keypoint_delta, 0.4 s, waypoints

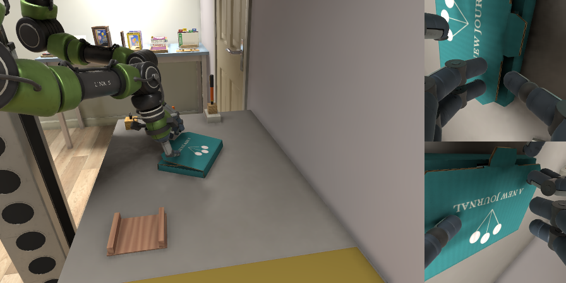R -111 374 716, 27 73 63, 0 -65 76, 63, tips 0 -41 145, 12 39 146, -12 40 146. L -136 389 803, 59 79 -19, -76 62 22, 15, tips 0 17 146, 12 -16 147, -12 -15 147. Base. Camera 453, -1 47 88, 100 1 0

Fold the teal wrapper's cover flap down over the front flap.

R507489497497505495496501503t500497501i500500500m500500500 L536501488446524517447544515t500500500i500500500 B500500500
